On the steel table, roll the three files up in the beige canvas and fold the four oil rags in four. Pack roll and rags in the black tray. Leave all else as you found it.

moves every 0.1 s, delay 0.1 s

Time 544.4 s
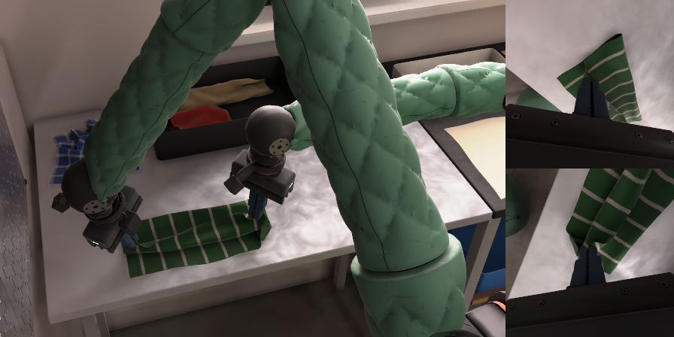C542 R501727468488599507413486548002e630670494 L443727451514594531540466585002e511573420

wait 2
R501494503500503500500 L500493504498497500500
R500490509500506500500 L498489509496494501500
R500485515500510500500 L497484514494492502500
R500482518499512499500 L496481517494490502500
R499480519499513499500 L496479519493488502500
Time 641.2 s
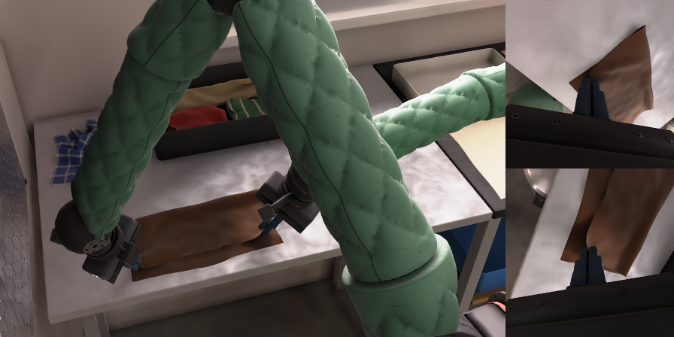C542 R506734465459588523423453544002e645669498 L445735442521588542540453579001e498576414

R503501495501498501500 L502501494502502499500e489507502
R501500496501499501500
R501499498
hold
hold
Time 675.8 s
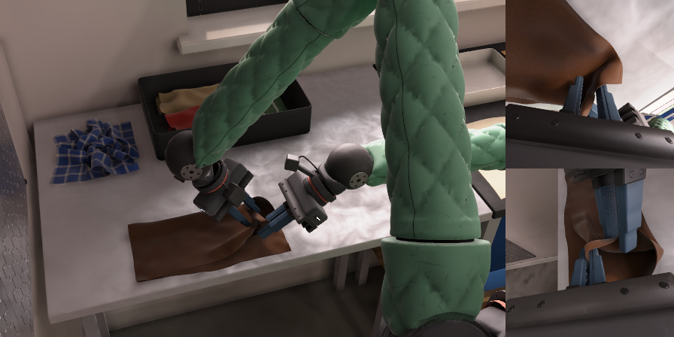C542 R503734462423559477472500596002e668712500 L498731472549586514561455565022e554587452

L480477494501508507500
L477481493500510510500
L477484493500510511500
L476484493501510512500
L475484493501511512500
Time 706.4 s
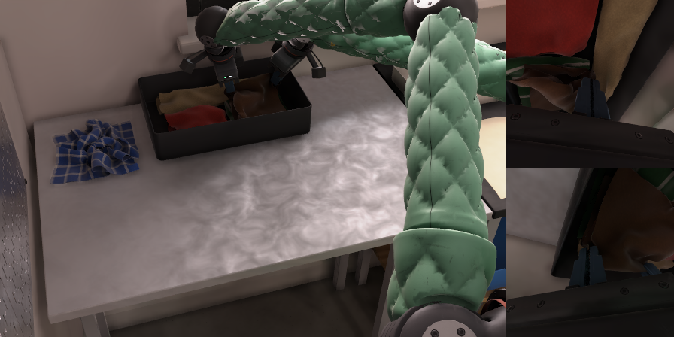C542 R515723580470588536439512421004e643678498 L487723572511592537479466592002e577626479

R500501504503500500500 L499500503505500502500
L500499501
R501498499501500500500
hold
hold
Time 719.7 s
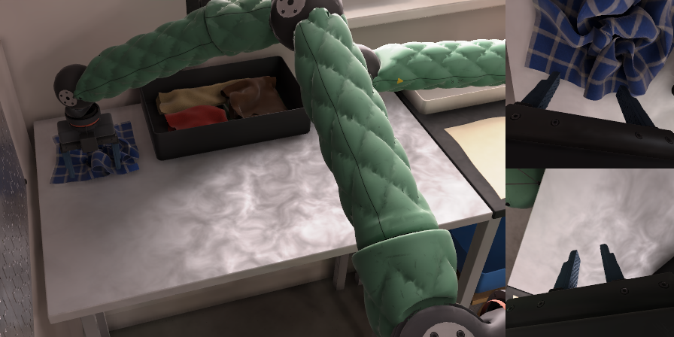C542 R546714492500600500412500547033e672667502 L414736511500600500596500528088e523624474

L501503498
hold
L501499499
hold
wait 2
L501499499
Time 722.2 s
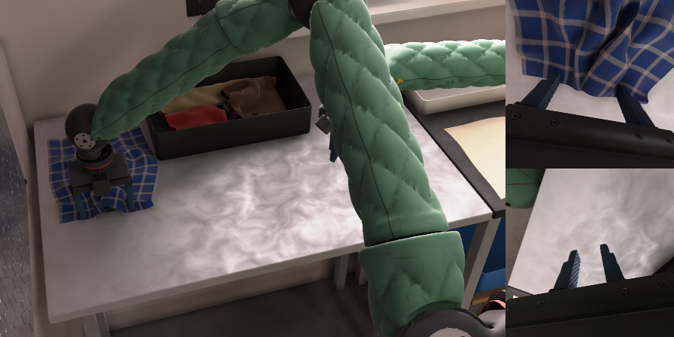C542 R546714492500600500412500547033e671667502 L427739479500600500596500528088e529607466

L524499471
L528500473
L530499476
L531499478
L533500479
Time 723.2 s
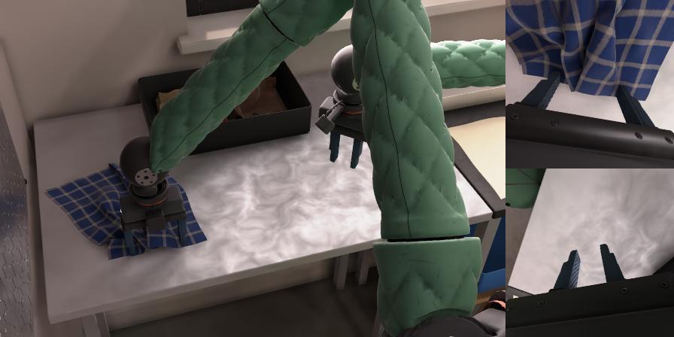C542 R546714492500600500412500547033e671667502 L457739457500600500596500528088e548593458

L538500502
L537500504
L536500505
L532500504
L525500503
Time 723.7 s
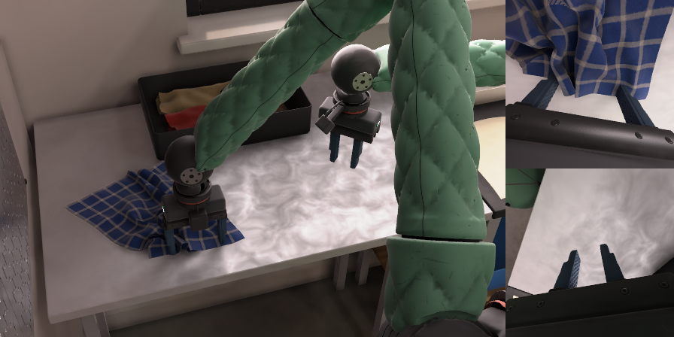C542 R546714492500600500412500547033e671667502 L476739459500600500596500528088e564591457

L519500502
L512500502
hold
hold
hold
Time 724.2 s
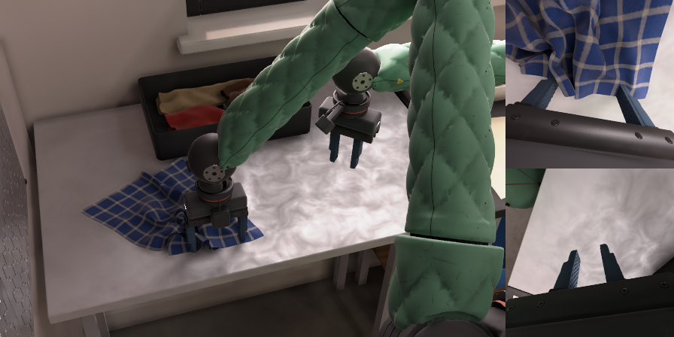C542 R546714492500600500412500547033e671667502 L483739460500600500596500528088e569591456

R496500496 L501493499
R490501492 L501485499
R484502487499501500500 L500477499500499500500
R481502485 L499474499
R487501489 L500482499
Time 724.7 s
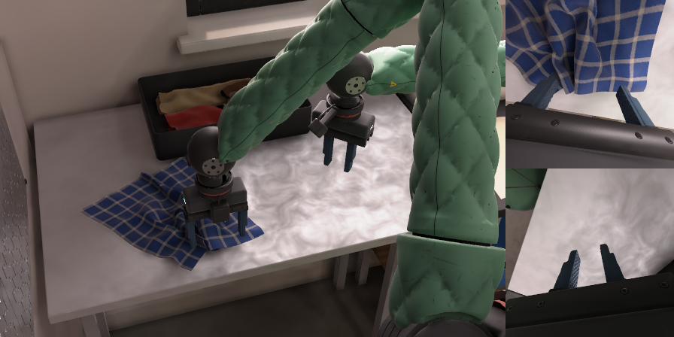C542 R540715488500600499412500548033e664668502 L482732460500600500596500529088e574588453

L500492499
hold
R502499500
hold
hold
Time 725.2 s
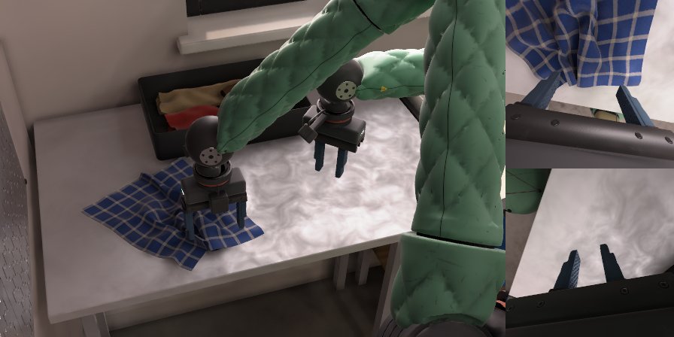C542 R538716487500600499412500548033e663668502 L482729460500600500596500529088e575588452

R493501494500499500500 L495495498500493500493
R485503489500498500500 L489493497500487500500
R479506487501497500500 L486495496501485500500
R476507486501497501500 L486497495501484500493
R476507485500496501500 L487498495500484499500
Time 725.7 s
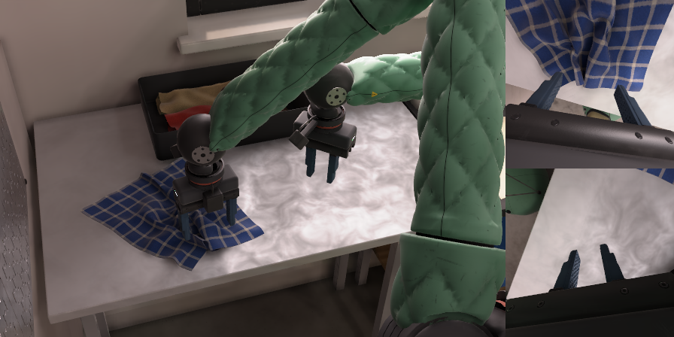C542 R531718483500600500411500545033e654669500 L477728459500600501589499546073e573590455

R477507486500496501500 L488498496500484500493
R477507486500496501500 L488498497500484500500
R477507485500496501500 L488498496500485500493
R477507485501496501500 L487499495501485500500
R476507485501496501500 L487499495501484500493
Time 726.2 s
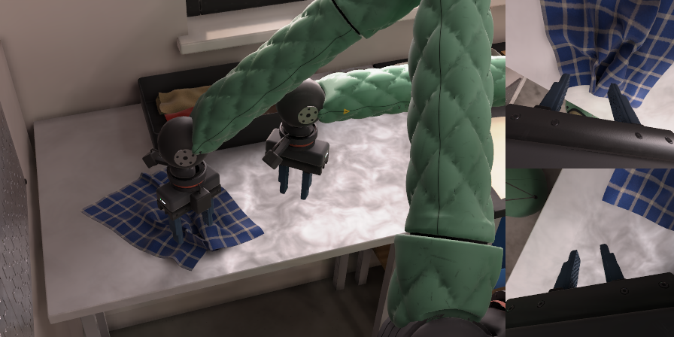C542 R518723476499600500408499539033e641672497 L470728457501600501572499570060e569595460

R476507485500497501500 L487498496500484500500
R477507485500497501500 L488498496500484500493
R480506488501497501500 L489498497500486500500e488511509
R483504489501497501500 L491498497500488500493e488509508
R487503491500498501500 L493498497501491500500e491510509
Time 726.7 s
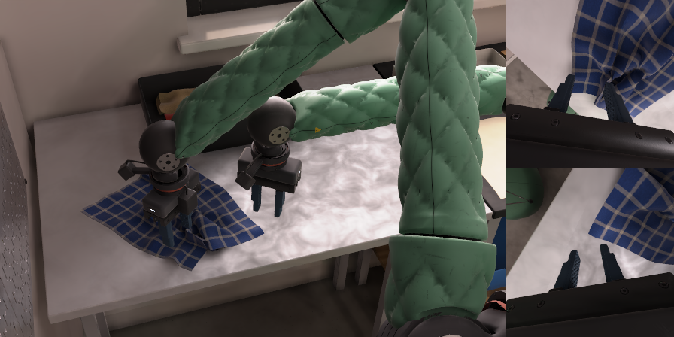C542 R505727469498600500406498533033e629674493 L463728456501600502549498587038e564598463

R491502493500498501500 L496498497501494500494e494510509
L499498498500497500500e495509507
Le497507505
R501498499 L501498500
hold
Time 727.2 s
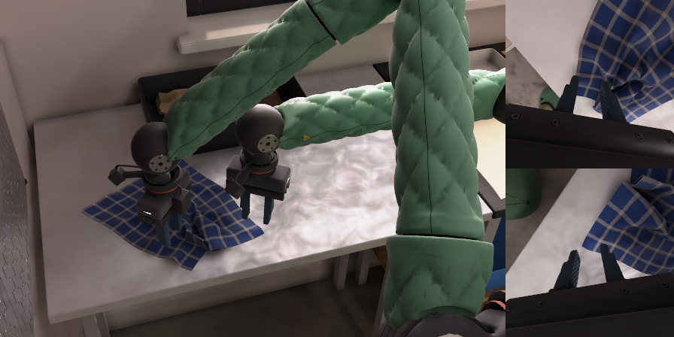C542 R502728467497600500405497531033e627675493 L461728455501600502542497591033e563599464

hold
hold
R501499499 L503499497500496500500
R502499499500499500500 L504500495500492500500
R502500499 L506501494500488501500
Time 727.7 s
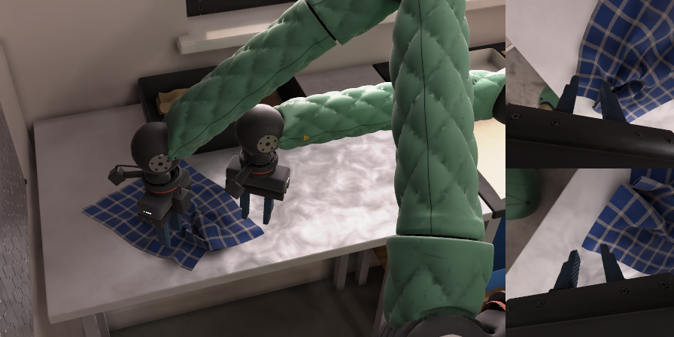C542 R501728467497600500405497531033e626675493 L461728455501600502539497592033e564600464

R501500499500499500500 L507502493500485501500
R501501499500498500500 L508502492500484500500
L507502492500483500500
R501501499500498500500 L507502492500484500500
L508502492500483500500e503510507
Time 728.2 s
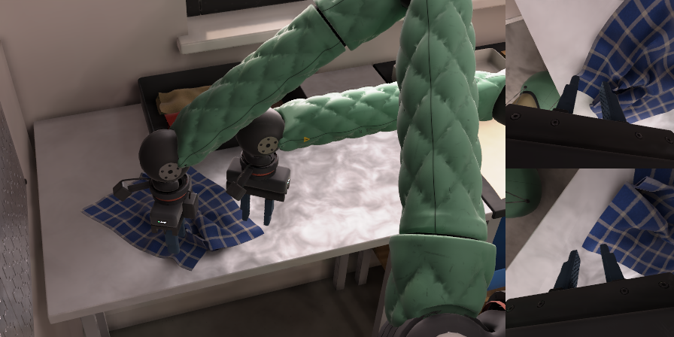C542 R502729467497600500404497528033e626675493 L465730451500600502512498599033e568604467

R501501500500498500500 L508502491500483500500e503509507
R501501500 L507501491501484500500e503511508
R502503499501497500500 L507502492500484500500e504513509
R502506499501496500500 L507504493500484500500e504514509
R502509500500496500500 L506507494500487500500
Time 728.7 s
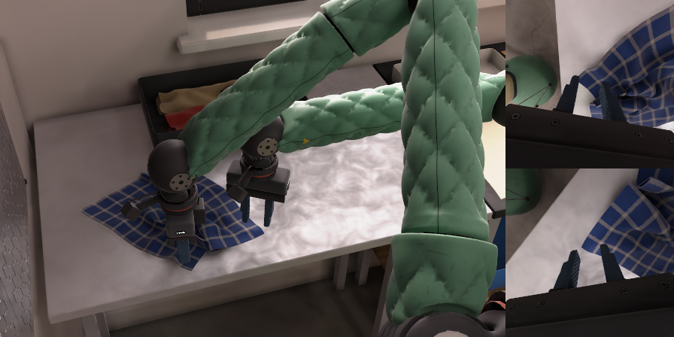C542 R502731467498600501403497524033e626676493 L468732448500600503481497598033e571607469

R501511500500497500500 L505510494500491500500
R501510499500498500500 L503510497500495500500
R501508498 L502508498
R501504499 L501503499
hold
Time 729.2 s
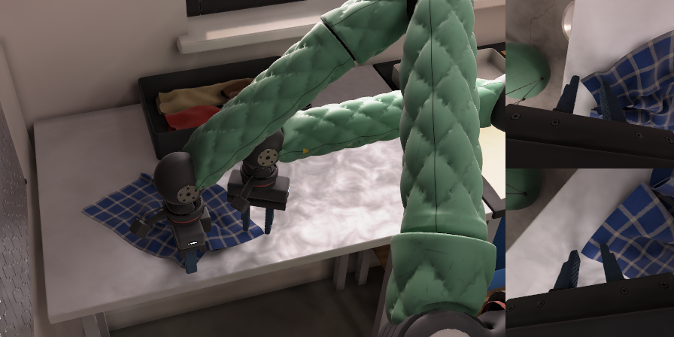C542 R502737467498600500402498520033e626679493 L470737446499600503469497595033e570610471

hold
hold
R501501499 L501501499
R501504499 L501503500
L501502500
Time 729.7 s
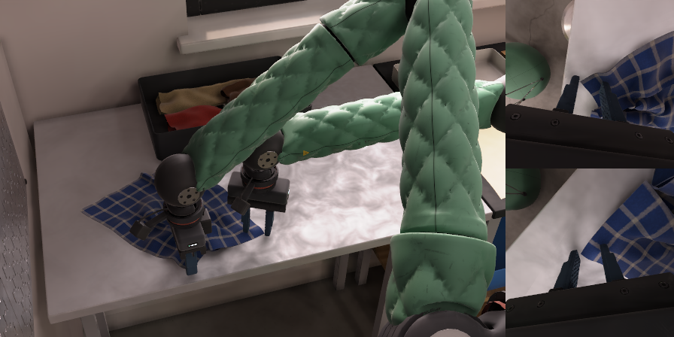C542 R502738467498600500402498520033e626680493 L470738446499600503469497595033e570611472

hold
hold
hold
hold
hold
R501499499 L501499499
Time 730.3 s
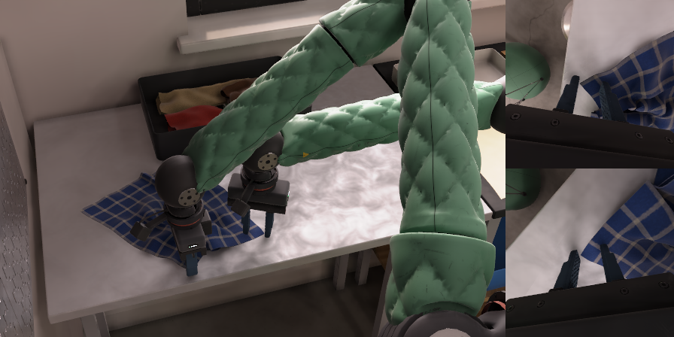C542 R502739467498600500402498520033e626680493 L470738446499600503470497595033e570611472

R501500499 L501500499
R501501499 L501501499
R501502499 L501501499
hold
hold
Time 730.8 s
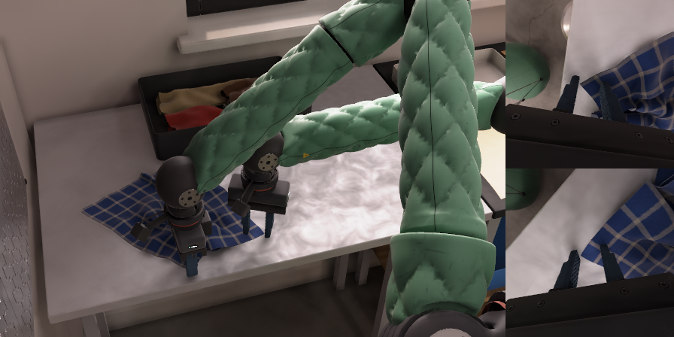C542 R502739467497600500402497520033e627680493 L470739446499600503470497595033e570611472

R501501499
L501501499
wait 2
R501501499500500500493 L501501499500500500493
R499501499 L500501500
R498501499 L500501502
R498501500 L500501502499500500493
R498501500 L500501502499500500493
R498501500 L500501502500500500493
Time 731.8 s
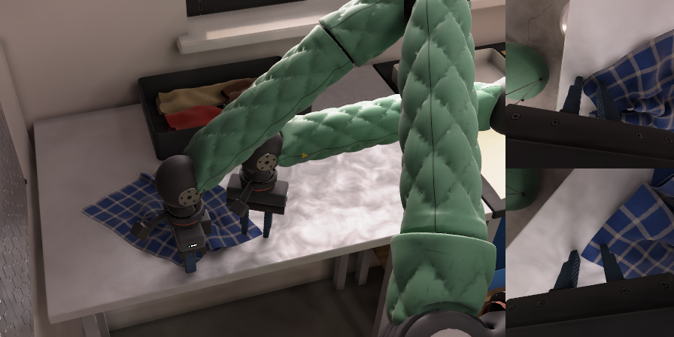C542 R501739467497600500402497520033e626680492 L469739447499600503470497595018e570612472

R498501500 L500500502500500500493
R498501500501500500493 L500501501500500500494
R498501500 L500501501500500500496
R499501500500500499493 L501501501500500500497
R499501500 L501501501
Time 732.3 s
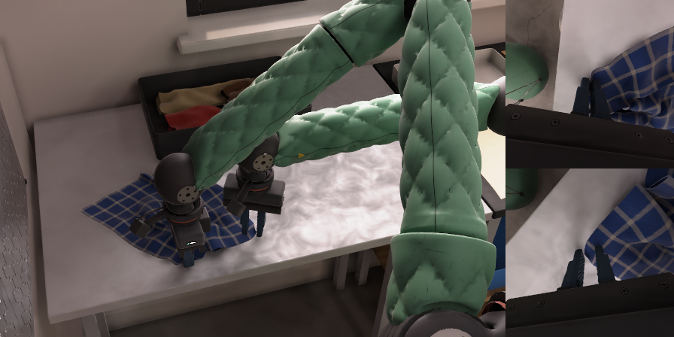C542 R499739468497600501402497519012e624680492 L469739449499600503470497595002e570612472

R500501500500501500496 L501501500500500500497
hold
R501501500500500500497
hold
hold
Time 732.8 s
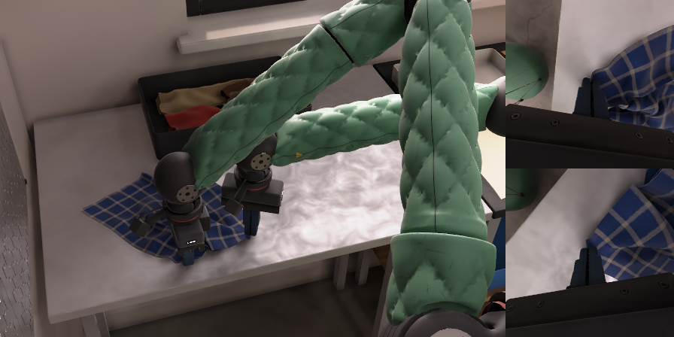C542 R499739468498600500402497520002e624680492 L469739449499600503470497595002e570612472

hold
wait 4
Le494500501
Le487488493
R501501499 Le481479487
Le479477485
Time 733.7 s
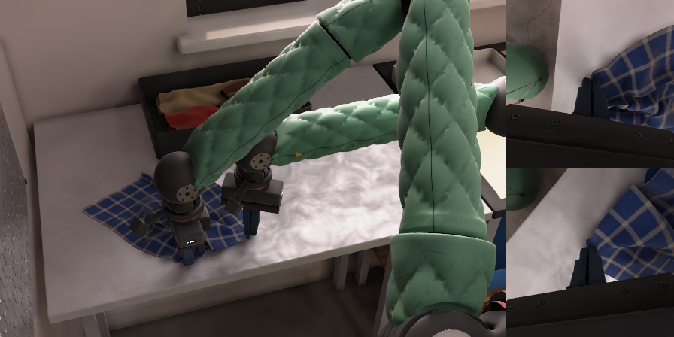C542 R499739468498600500402497520002e624680492 L469739449499600503470497595002e566605468

Le478478485
Le477479484
Le476480483
Le476482484
Le476484484
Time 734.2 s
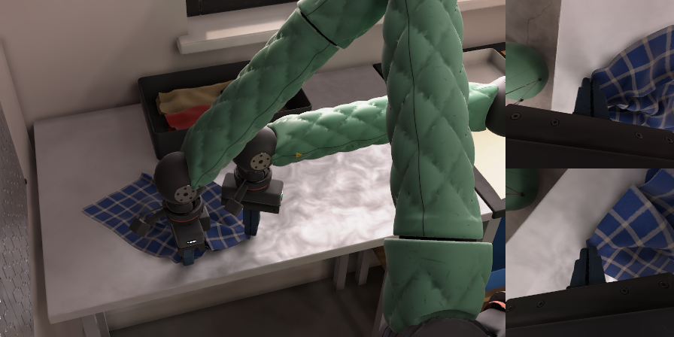C542 R499739468498600501402497520002e624680492 L469739449499600503470497595002e555591457

R502499499500502500500 L501499499e481489488
R505494499500505501500 L500494499499500500500e492496495
R507487499499509502500 L498486498e504501502
R510479499498514502500 L497479497499501500500e510503504
R512474498498517502500 L497474497498501499500e512503504
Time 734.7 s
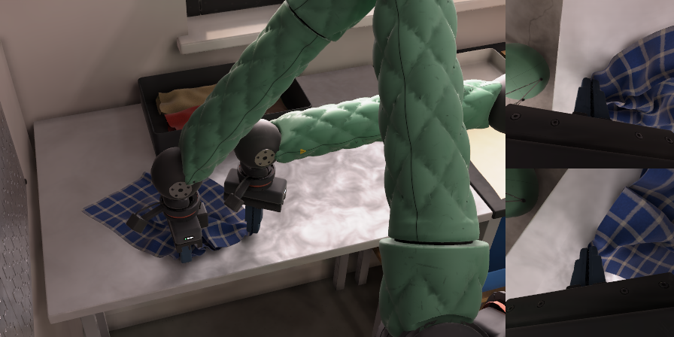C542 R501734468496600500406496533002e627678493 L467734449499600502470498596002e554585451

R512472496498518502500 L496472497
R511471497497518502500 L495470497
R511471497497517503500 L495470496500501500500
R512469497497518503500 L495469496
R512467497497518502500 L496468497499500500500
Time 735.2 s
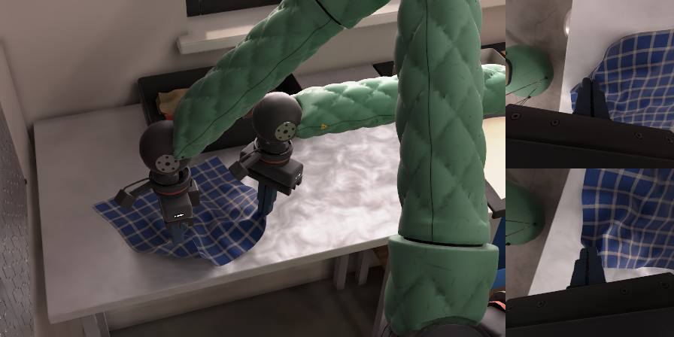C542 R507719466490599497422494562002e635672496 L464719447500600500472500596002e562582447

R512467496497517502500 L496468497
R512467496497518502500 L496468497e508497497
R512468496497517502500 L496469496
R511465496497517502500 L496466495
R511463495497516502500 L497463495
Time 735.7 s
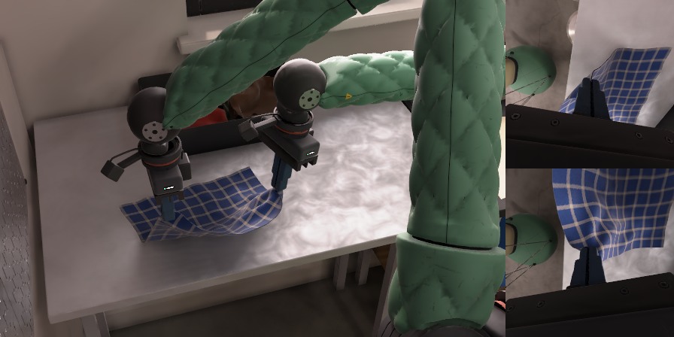C542 R513702465485599496445496584002e642664497 L462702446500600500471500596002e569578443

R511461493497514502500 L499459494
R510459491498510502500 L501458493e511495491
R509459490498507502500 L502458492e510492487
R508458489498506502500 L502458491e506485477
R507460489499505501500 L502460491e503483473
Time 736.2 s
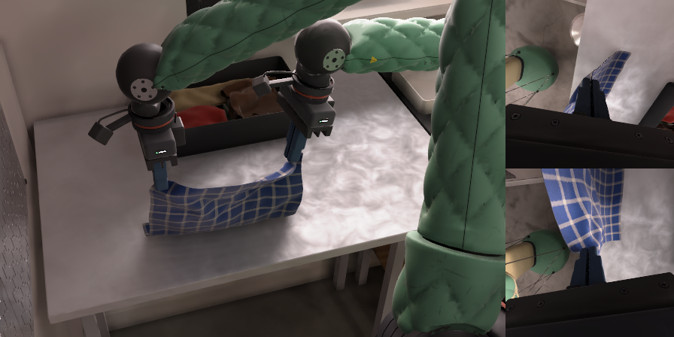C542 R517681461481598494462498592002e646653496 L462681443500600500471500596002e576572432

R507459489499505501500 L502460491e501481468
R507459489498505502500 L503459491e502483469
R509460487498504502500 L504460489e503485472
R510464484499504501500 L506463485e503486472
R511471477499504501500 L508470478e502486469
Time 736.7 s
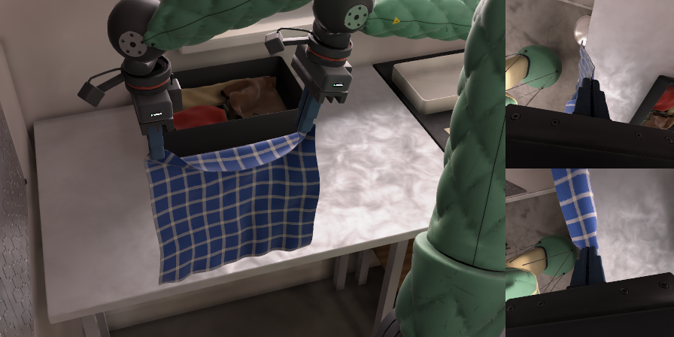C542 R521660454478597494470499595002e648642493 L463660437500600500471500596002e580561412

R512488468 L510487469e501488470
R511502465 L510502466e500491476
R508514473 L508514473e498498495
R506519485 L506519485e496502509
R504518495 L504518495e495505516
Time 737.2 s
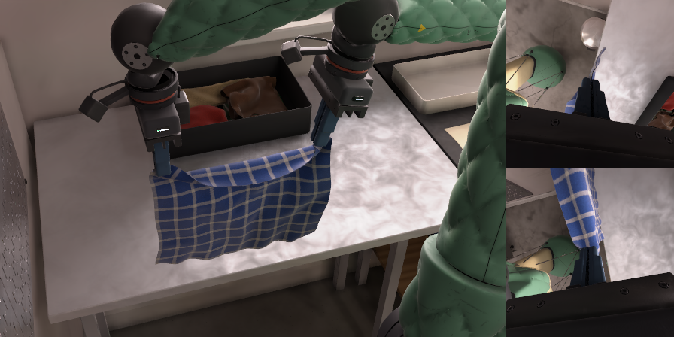C542 R525662440477597494471499596002e649641493 L467662423500600500471500596002e581558401

R502513498 L502512498e496506519
R502505498 L501505497e497505516
R502500497
hold
hold
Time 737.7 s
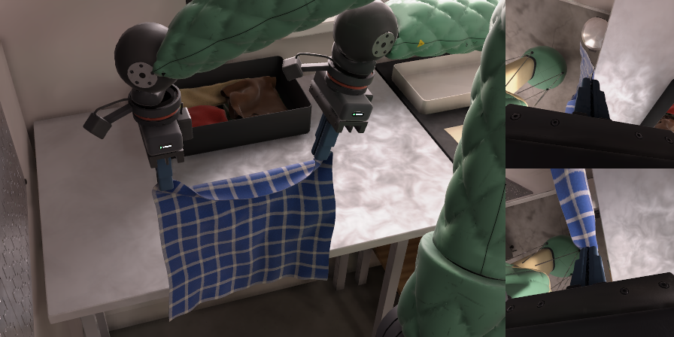C542 R526666440477597494471500596002e649643494 L467666423500600500471500596002e581559405

L501498500
hold
hold
hold
hold
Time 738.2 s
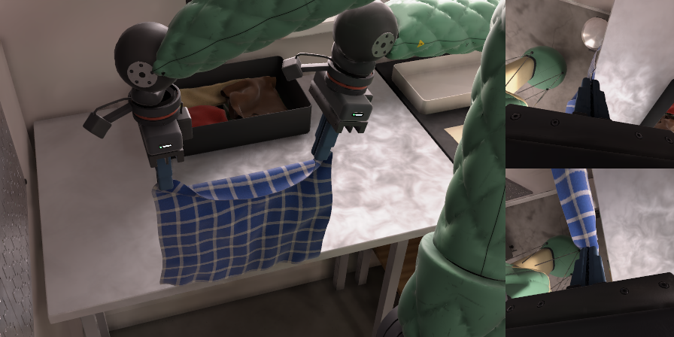C542 R526666440477597493471500596002e649643494 L467666423500600500471500596002e581559405

hold
hold
hold
hold
hold
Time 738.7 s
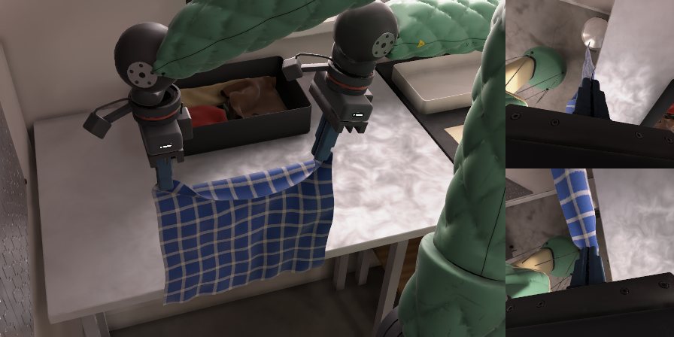C542 R526666440477597494471500596002e649643494 L467666423500600500471500596002e581559405

hold
hold
hold
hold
hold
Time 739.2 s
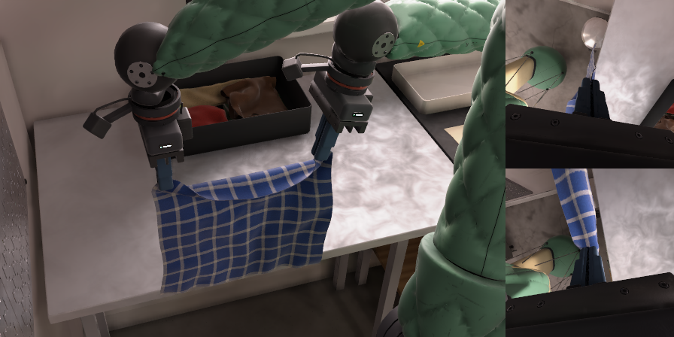C542 R526666440477597494471500596002e649643494 L467666423500600500471500596002e581559405

hold
hold
hold
hold
hold
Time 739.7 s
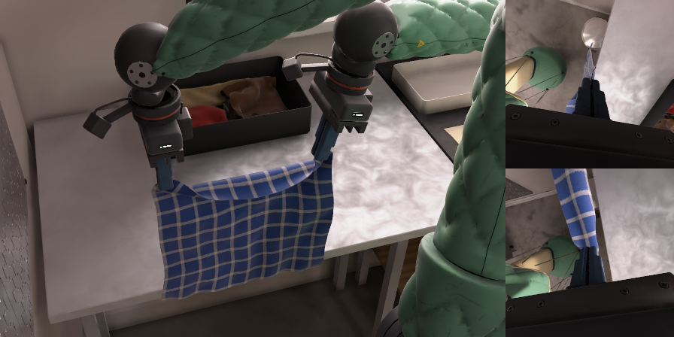C542 R526666440477597494471500596002e649643494 L467666423500600500471500596002e581559405

hold
hold
hold
hold
hold
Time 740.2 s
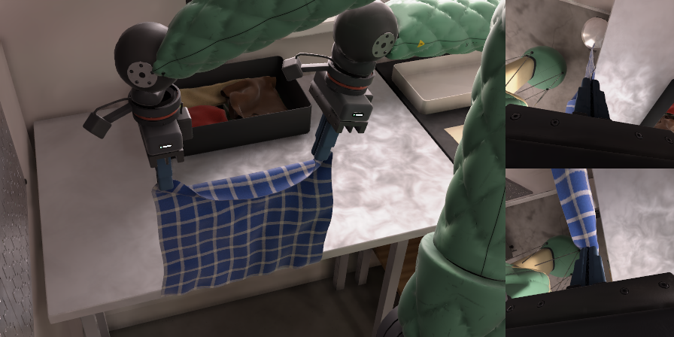C542 R526666440477597494471500596002e649643494 L467666423500600500471500596002e581559405

hold
hold
hold
hold
hold
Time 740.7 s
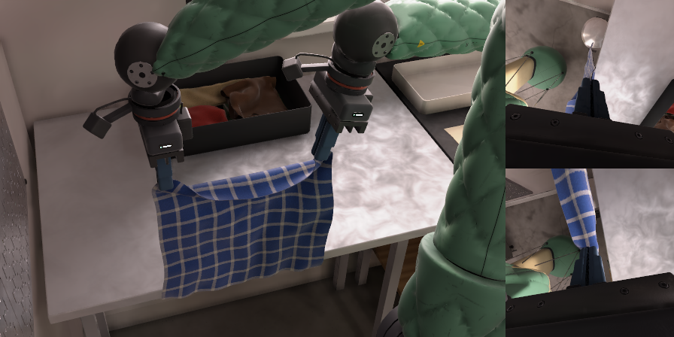C542 R526666440477597494471500596002e649643494 L467666423500600500471500596002e581559405

hold
hold
hold
hold
hold
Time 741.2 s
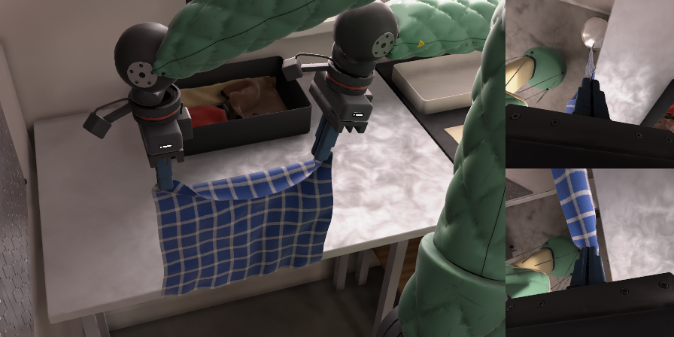C542 R526666440477597494471500596002e649643494 L467666423500600500471500596002e581559405

hold
hold
hold
hold
hold
R502506499 L501506499
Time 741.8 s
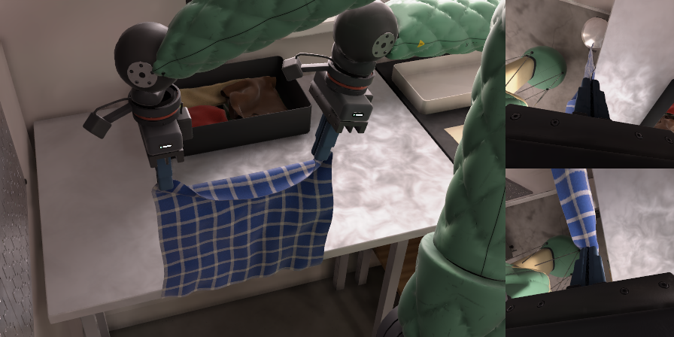C542 R526666440477597494471500596002e649643494 L467666423500600500471500596002e581559405

R502514499 L501514498
R502523499500501499500 L500523498
R502528499 L500528498e481502512
R502530499501500499500 L500531498e478502512
R503531500501500498500 L500530499e478503514
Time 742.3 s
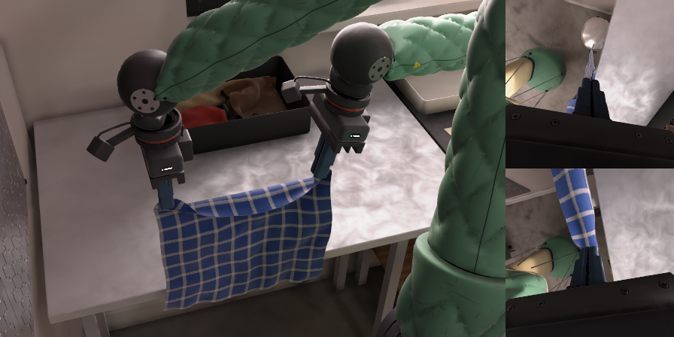C542 R526679440478597494472500596002e649649496 L466679423500600500471501596002e574559408

R502530505 L499530503
R500528511500500499500 L497528510
R497523518500500499500 L495522517
R495519523501500498500 L494518522
R493516525 L493516525e479510522
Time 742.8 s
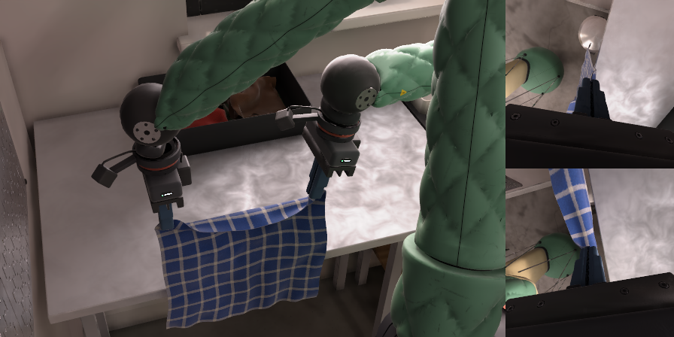C542 R525694448481598494472500596002e650657498 L464693430500600499471501596002e564562417

R493515525501500499500 L492515526
R493514526501500499500 L492514525
R494514526501500499500 L493514525
R493514526501501499500 L494514526
R493514526501501498500 L493513527
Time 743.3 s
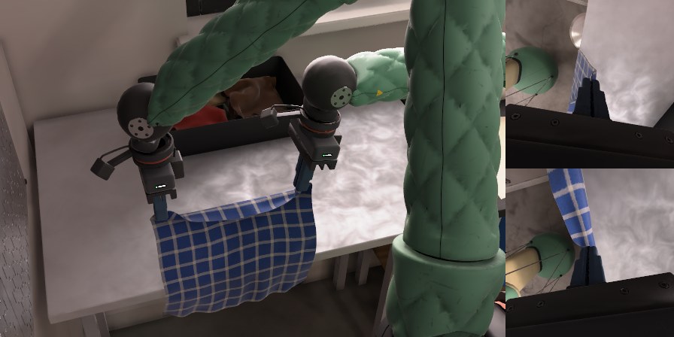C542 R520702462483598495472500596002e650662498 L460702444500600499471501596002e557567427

R493513527 L492512527e483515523
R493511528501500499500 L491511527
R492508528501500499500 L492509527
R492507529501500498500 L493508529
R492507530501500498500 L492507530
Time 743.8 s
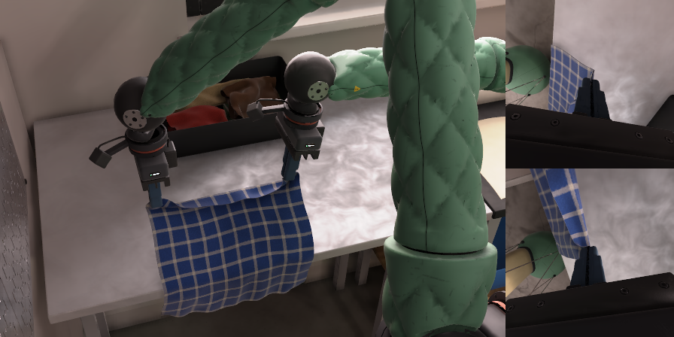C542 R516709478487599496472500596002e647665498 L455709460500600499471501596002e551574436

R492507529501500498500 L491506529e486518522
R492505528 L492506528
R492504529501500499500 L491505529
R493504531501500499500 L492503530
R493503531501500499500 L492502531
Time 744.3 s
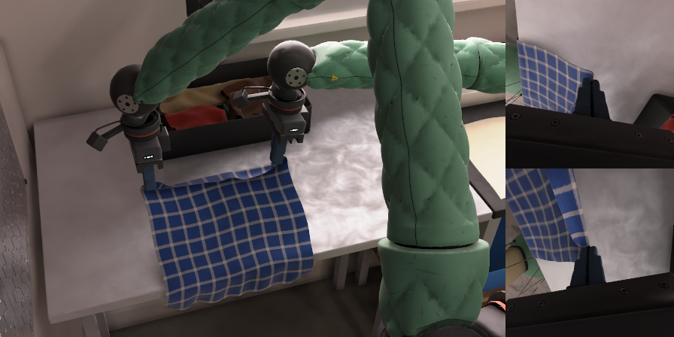C542 R511713495490599497471500596002e643667497 L450713477500600499471501596002e547581445

R492501530501500499500 L492502530
R491500529 L491501530e487520520
R493500526501501499500 L492500526
R494500522 L493499522
R496499517 L496499516
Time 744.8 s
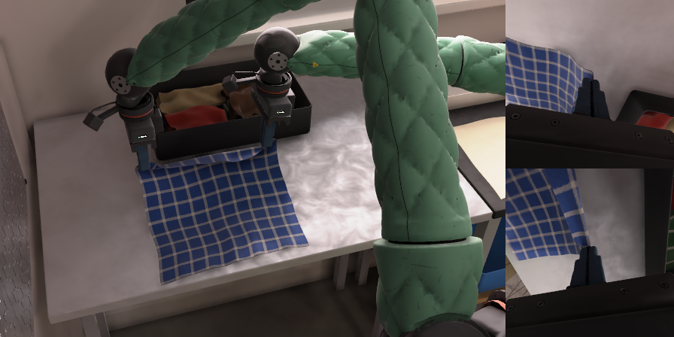C542 R506714510492600497472500596002e636668496 L445714492500600499471501596002e544588452

R498499512 L498499512
R500498505 L499498506
R501498501
hold
hold
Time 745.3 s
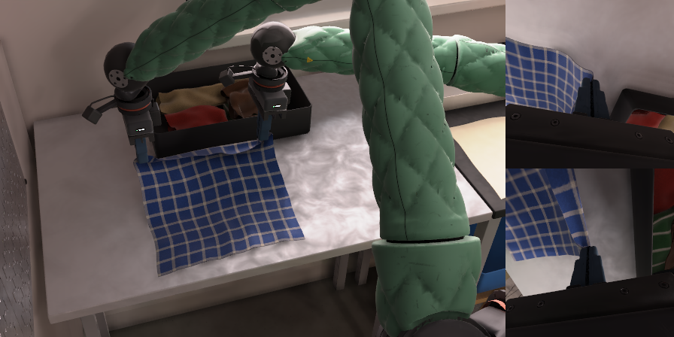C542 R505714513491600498472500596002e635668495 L444714495500600500471500596002e543589454

hold
hold
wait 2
R503496494501500498500 L503496494
R504494490501500497500 L504493489
R505492485502499496500 L506491483
